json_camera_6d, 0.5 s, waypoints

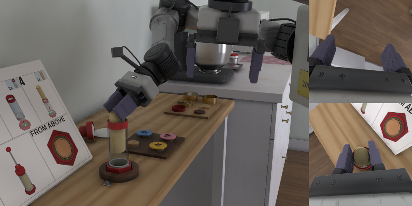R -92 16 907, -64 69 -32, -61 -21 76, 32. L 114 -54 644, -5 93 35, 99 10 -12, 94. Base. Camera 1312, -1 -96 -28
{"right": {"position": [-0.092, 0.016, 0.907], "rotation": [-0.462, -0.687, -0.561, -0.609, -0.215, 0.764], "gripper": 0.032}, "left": {"position": [0.114, -0.054, 0.644], "rotation": [0.144, -0.341, 0.929, 0.988, 0.099, -0.117], "gripper": 0.094}, "base": [0.000, 0.000, 0.000]}

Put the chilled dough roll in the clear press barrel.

{"right": {"position": [-0.092, 0.020, 0.908], "rotation": [-0.463, -0.693, -0.553, -0.599, -0.215, 0.771], "gripper": 0.052}, "left": {"position": [0.114, -0.055, 0.644], "rotation": [0.144, -0.341, 0.929, 0.988, 0.099, -0.117], "gripper": 0.094}, "base": [0.000, 0.000, 0.000]}
